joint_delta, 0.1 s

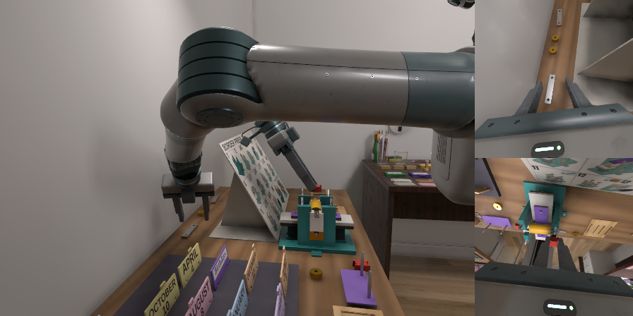R joints 91 15 -90 101 -57 97 -100, 414 -7 145, -54 -8 -84, 15 -99 0, 20. L joints 98 33 -119 89 -70 31 -19, 730 86 52, 26 -53 -81, -90 -45 0, 60. Torso joints 661. Camera 281 793 363, 39 -90 -17, -92 -39 -3

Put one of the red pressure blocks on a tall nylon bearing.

R493497498502489494497480
